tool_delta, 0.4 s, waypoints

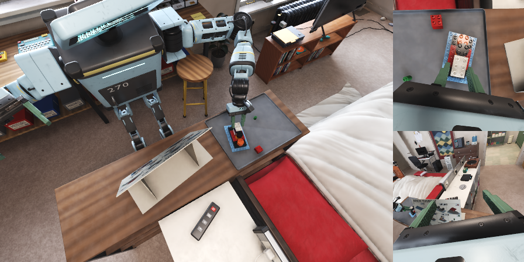R -428 407 206, 75 34 -56, -59 -2 -81, 110. L 220 807 486, 9 91 -41, -98 0 -21, 40. Base. Camera 896, 1 87 48, 100 -1 0

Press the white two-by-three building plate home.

R500500500 L508500497500485499499 B500500500
